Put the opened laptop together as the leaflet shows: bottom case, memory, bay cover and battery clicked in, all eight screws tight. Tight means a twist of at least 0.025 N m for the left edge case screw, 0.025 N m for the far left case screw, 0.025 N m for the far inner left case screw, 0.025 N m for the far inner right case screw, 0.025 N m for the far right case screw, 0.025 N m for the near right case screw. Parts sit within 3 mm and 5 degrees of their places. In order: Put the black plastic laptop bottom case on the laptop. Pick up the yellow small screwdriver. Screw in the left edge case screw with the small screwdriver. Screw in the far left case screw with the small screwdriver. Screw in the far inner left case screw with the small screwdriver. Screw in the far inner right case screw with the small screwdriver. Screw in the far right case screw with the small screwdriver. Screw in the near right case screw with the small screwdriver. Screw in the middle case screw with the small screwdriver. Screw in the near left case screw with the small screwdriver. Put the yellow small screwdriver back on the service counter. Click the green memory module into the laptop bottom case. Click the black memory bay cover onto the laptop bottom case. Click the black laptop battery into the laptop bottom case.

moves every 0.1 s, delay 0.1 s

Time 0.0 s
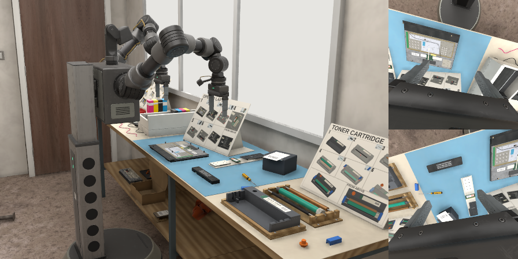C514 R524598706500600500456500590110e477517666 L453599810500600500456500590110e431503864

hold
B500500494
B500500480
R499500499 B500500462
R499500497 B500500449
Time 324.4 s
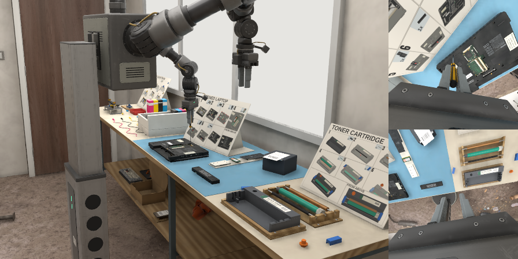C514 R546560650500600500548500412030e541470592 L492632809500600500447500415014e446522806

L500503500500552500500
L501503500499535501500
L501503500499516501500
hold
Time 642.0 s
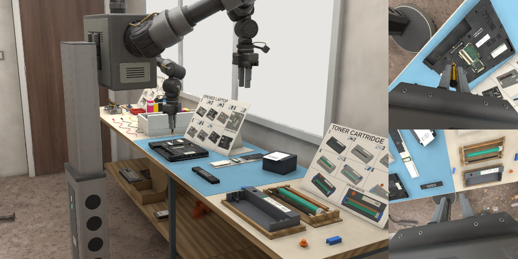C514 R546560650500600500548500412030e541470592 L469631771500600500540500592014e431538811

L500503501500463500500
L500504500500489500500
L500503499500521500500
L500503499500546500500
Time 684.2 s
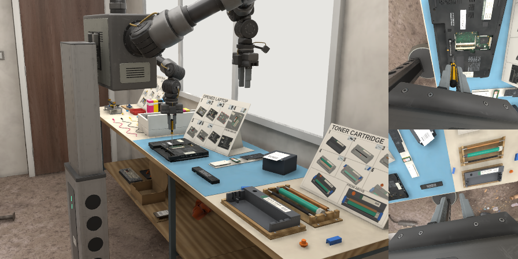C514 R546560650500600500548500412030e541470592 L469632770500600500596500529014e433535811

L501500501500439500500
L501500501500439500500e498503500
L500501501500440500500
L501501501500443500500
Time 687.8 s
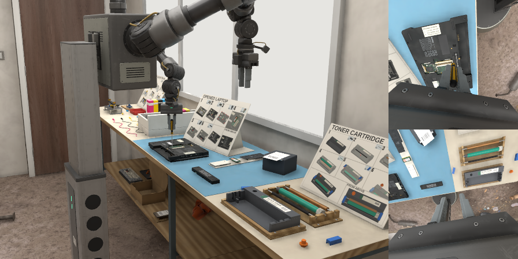C514 R546560650500600500548500412030e541470592 L469632772500600500400500492014e438526810

L498499499500442500500
L499500498500439500500
L499500499500440500500
L499500499500439500500e497506500
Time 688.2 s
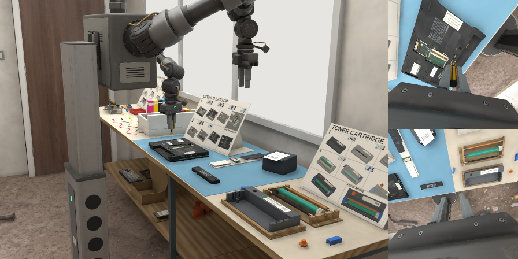C514 R546560650500600500548500412030e541470592 L468632771500600500435500424014e435529811

L500500499500438500500
L500500499500438500500
L500500498500439500500e498505500
L500500498500439500500
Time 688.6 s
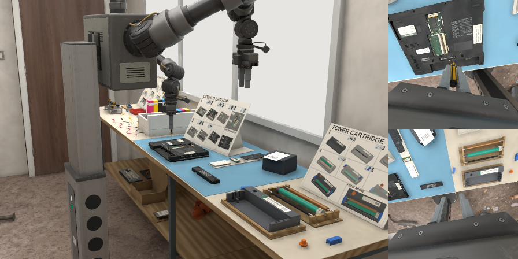C514 R546560650500600500548500412030e541470592 L468632771500600500516500401014e434531811

L500500498500439500500
L501500499500438500500
L501500499500439500500e499505499
L501500500500439500500
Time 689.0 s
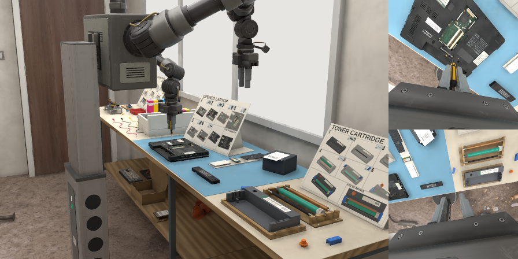C514 R546560650500600500548500412030e541470592 L468632770500600500585500448014e433534811

L501500500500439500500
L501500500500438500500
L502500500500439500500e500504499
L501500500500439500500
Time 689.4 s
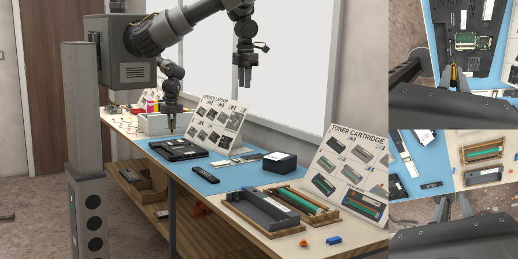C514 R546560650500600500548500412030e541470592 L469632770500600500595500531014e432536811

L501500501500439500500
L501500501500439500500
L501501501500439500500
L500501501500443500500e497503501
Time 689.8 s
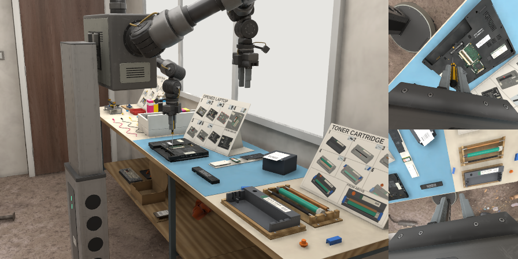C514 R546560650500600500548500412030e541470592 L469632771500600501539499592014e431539810

L500502502499463500500
L500502500500485500500
L500502500500497500500
hold
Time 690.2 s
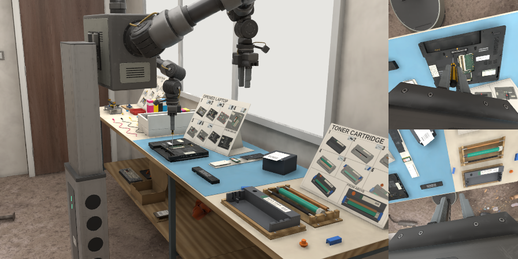C514 R546560650500600500548500412030e541470592 L469632771500600501496499600014e430540810

hold
hold
hold
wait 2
L500502500500502500500
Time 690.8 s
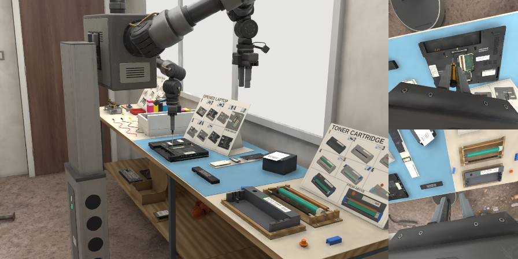C514 R546560650500600500548500412030e541470592 L469632771500600500495500600014e430540810

L500503500500507500500
L500503499500515500500
L500503499500525500500
L500503499500535500500
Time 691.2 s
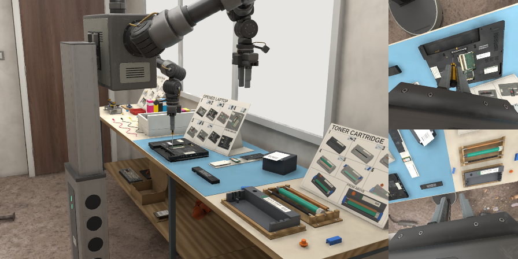C514 R546560650500600500548500412030e541470592 L470632771500600501509499600014e431540810

L499503500499544500500
L499503499499550500500
L499503498500554500500
L499503499500554500500
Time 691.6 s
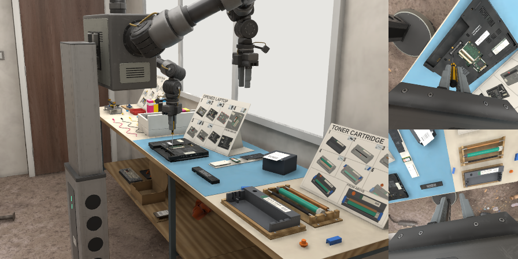C514 R546560650500600500548500412030e541470592 L469632771500600500565500576014e431539810

L498503499500554500500
L498503499500554500500
L498502499500555500500
L499503500499555501500
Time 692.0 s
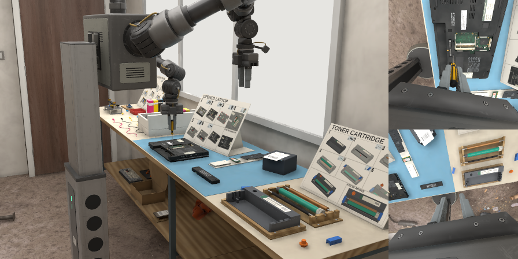C514 R546560650500600500548500412030e541470592 L469632770500600501599500512014e432538810

L499503501499555501500
L497503500500555500500
L498503500500554500500
L498503500500554500500
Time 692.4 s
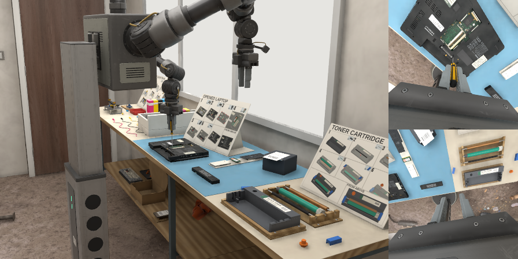C514 R546560650500600500548500412030e541470592 L468632770501600501581500441014e432536811

L499502501500555501500
L499503501500554501500
L499503501500555501500
L498503501500555500500
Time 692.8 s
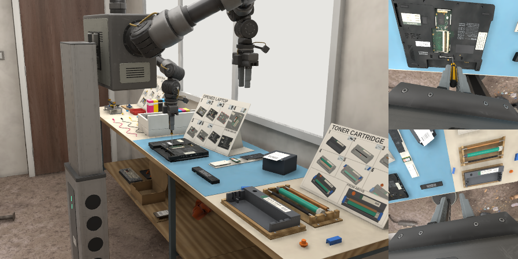C514 R546560650500600500548500412030e541470592 L468632771500600501519501402014e432535811

L498503501500554500500
L500503501500555501500
L500503502500554501500
L500503501500555501500
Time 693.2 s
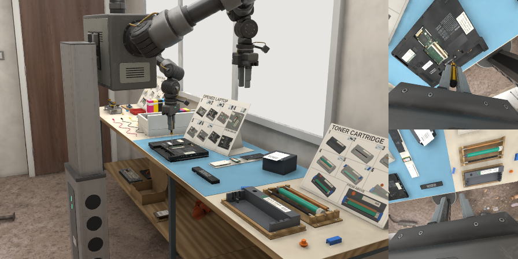C514 R546560650500600500548500412030e541470592 L468632771501600501447501415014e433534811

L501503501500554501500
L501503501500554501500
L500503501500553500500
L500503501500536500500
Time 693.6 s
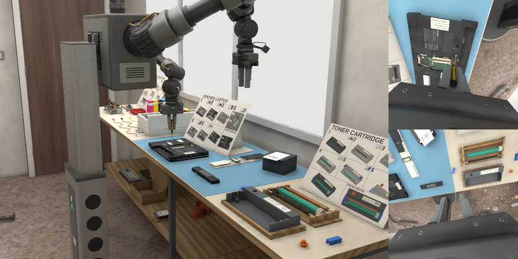C514 R546560650500600500548500412030e541470592 L469632772500600500404500473014e434532811

hold
L500503500500504501500
hold
L499503500500501500500
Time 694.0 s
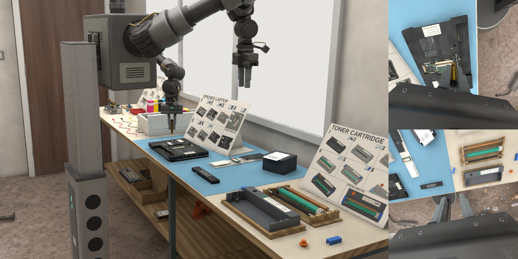C514 R546560650500600500548500412030e541470592 L469632772500600500400500495014e434531811

L499501501
L499499501
L499497500500490500500
L498497500500467500500
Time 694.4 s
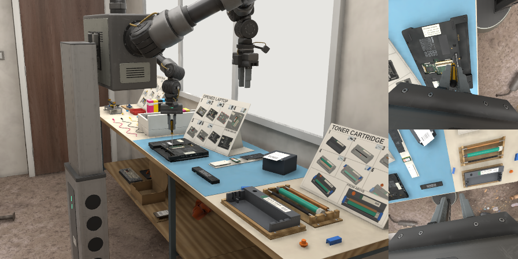C514 R546560650500600500548500412030e541470592 L469632772500600500400500494014e434531811

L499499499500448500500e498501501
L499500499500440500500
L499500499500439500500
L499500498500438500500
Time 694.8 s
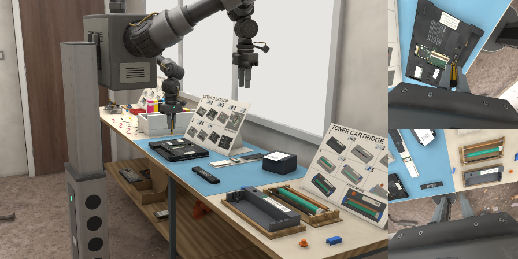C514 R546560650500600500548500412030e541470592 L468632772500600500428500431014e433532811

L500500498500438500500
L500500499500439500500
L500500499500439500500e498504500
L500500499500438500500
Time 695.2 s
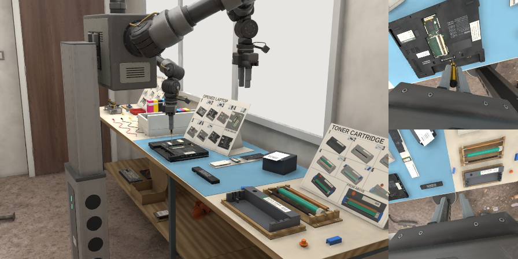C514 R546560650500600500548500412030e541470592 L468632771500600500505500400014e431535811

L501500498500439500500
L501500499500438500500
L500500499500438500500
L501500499500439500500e500503499
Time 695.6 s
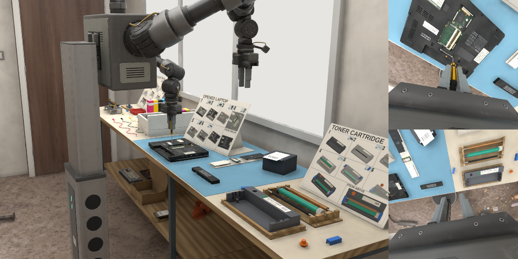C514 R546560650500600500548500412030e541470592 L468632771500600500580500439014e431538811

L501500499500438500500
L502499500500439500500e505496499
L501500500500438500500
L502500500500439500500e502499500
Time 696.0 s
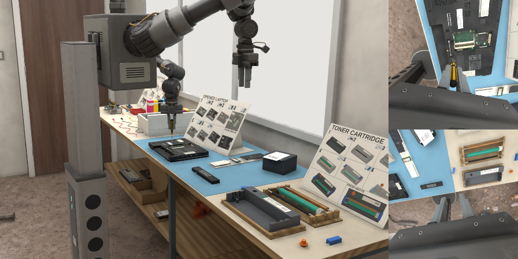C514 R546560650500600500548500412030e541470592 L469632770500600500598500521014e431538811

L501501500500438500500
L501500501500438500500
L500500502499439500500e501496500
L500500503499439500500
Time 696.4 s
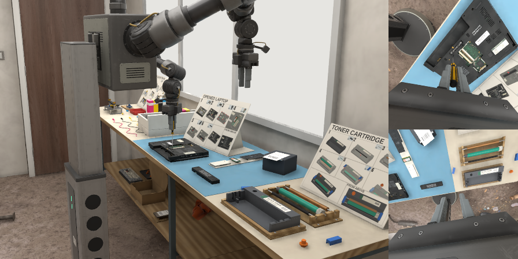C514 R546560650500600500548500412030e541470592 L469632771500600500547500588014e431539810

L501501501500450500500
L499503500500471500500
hold
hold
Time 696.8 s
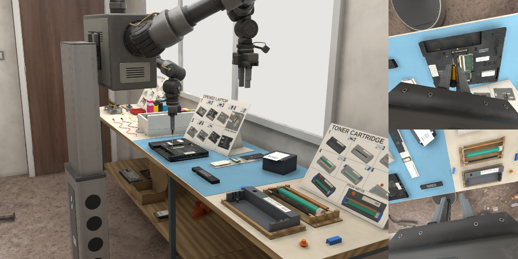C514 R546560650500600500548500412030e541470592 L469632771500600500492500600014e431539810

L500501500
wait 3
L500502500
L500503500500503500500
L500503500500510500500
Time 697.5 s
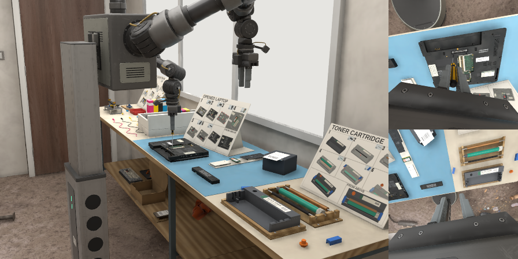C514 R546560650500600500548500412030e541470592 L469632771500600500492500600014e430539810

L500502500500519500500
L500502499500529500500
L500503499500538500500
L500503499500546500500
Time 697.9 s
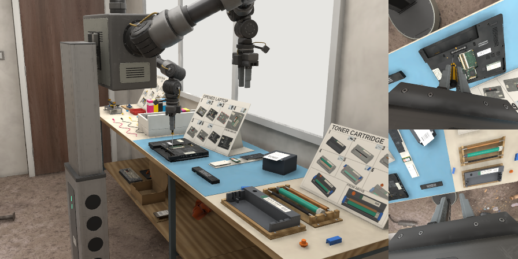C514 R546560650500600500548500412030e541470592 L469632771500600501522500598014e431539810

L499503499500547500500
L499502499500537500500
L500502500499525500500
L500503500499520500500
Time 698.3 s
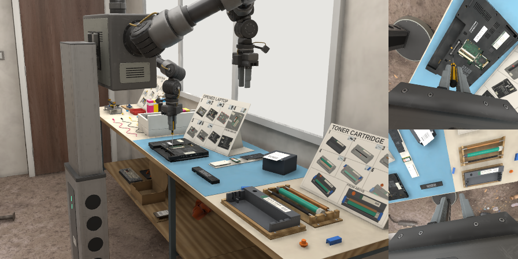C514 R546560650500600500548500412030e541470592 L469632771500600501570499571014e431538810

L500503499500519500500
L500503499500518500500
L499503499500521500500
L499503500499532500500
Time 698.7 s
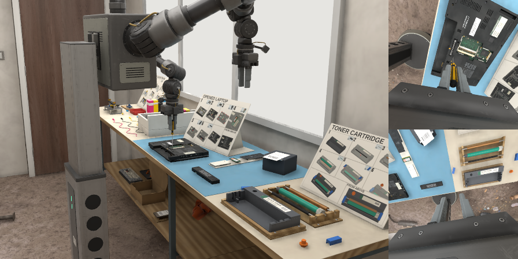C514 R546560650500600500548500412030e541470592 L469632771500600501586500552014e432538810

L499502500499545500500
L498503499500552500500
L498503499500555500500
L498502499500555500500
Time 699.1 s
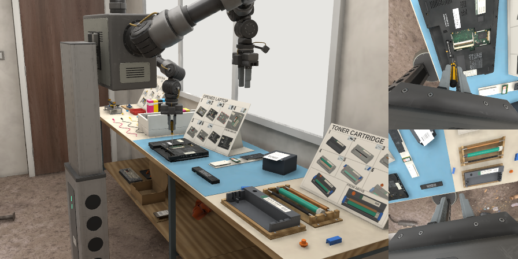C514 R546560650500600500548500412030e541470592 L469632770500600501600500493014e432537810

L499502501499554501500
L499503501499544501500
L498503499500531500500
L499503500500522500500
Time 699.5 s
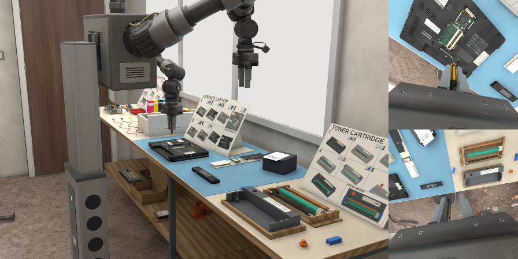C514 R546560650500600500548500412030e541470592 L469632771500600500575500434014e432535811

L499502500500519500500
L500500500500495500500
hold
hold
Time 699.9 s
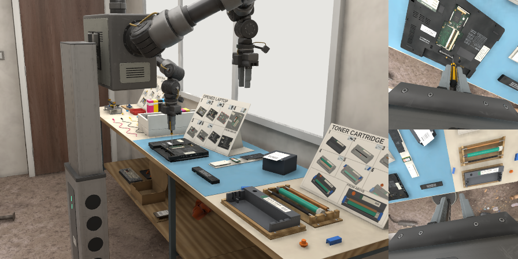C514 R546560650500600500548500412030e541470592 L468632771501600501569500428014e432535811

hold
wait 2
L500501500
L500503500500502500500
L500504500500505500500
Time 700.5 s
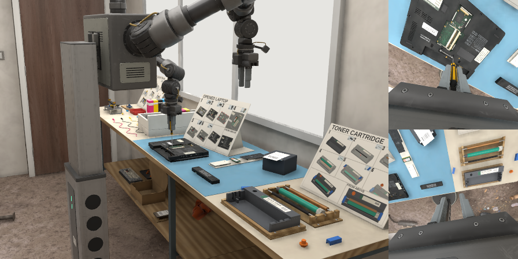C514 R546560650500600500548500412030e541470592 L468632771500600501570500429014e432536811

L500504500500509500500
L500503500500514500500
L500501501500500500500
hold
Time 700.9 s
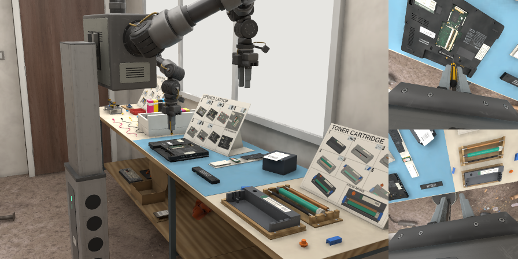C514 R546560650500600500548500412030e541470592 L468632770500600501561501421014e433536810

hold
hold
L500501500
hold
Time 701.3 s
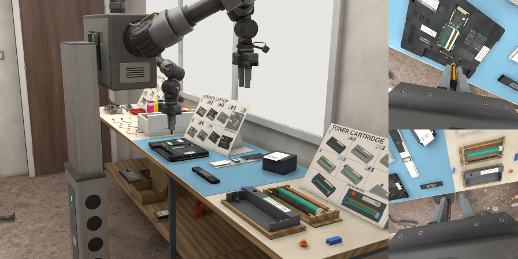C514 R546560650500600500548500412030e541470592 L468632771500600501566500425014e432536811

L502498500500499500500
L503495499500498500500
L508490496500494500500
L513486493499489500500
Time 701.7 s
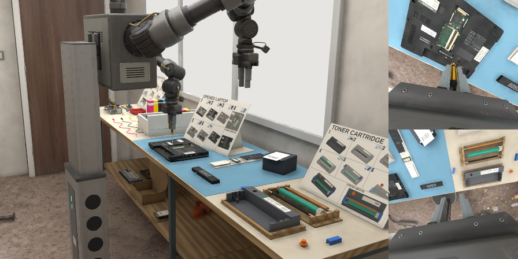C514 R546560650500600500548500412030e541470592 L469631770500600501568501426014e433535810

L520484490499482500500
L525484487499474500500e527486489
L530487484500467500500e534484485
L532490484500462500500e532491483
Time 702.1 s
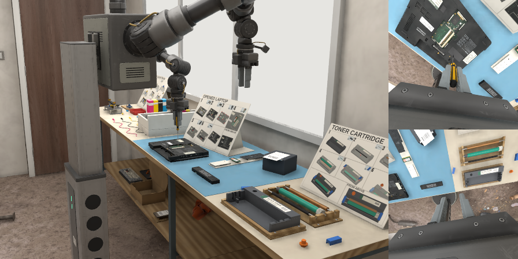C514 R546560650500600500548500412030e541470592 L478625766500600500586500449014e440532808

L533494483500457500500e532492481
L532497484500454500500e530494480
L532499484500452500500e526501480
L532500485499452500500e523506480
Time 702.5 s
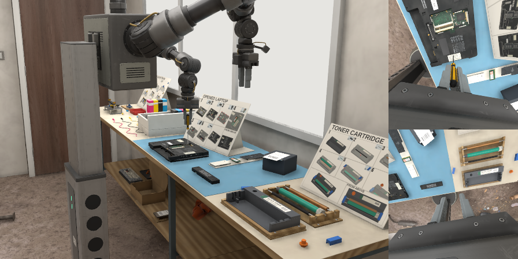C514 R546560650500600500548500412030e541470592 L491623759500600501600500508014e453528801

L531500484500453500500e524499479
L532500484500452500500e525497477
L532499484500453500500
L532499484500453500500e521502476
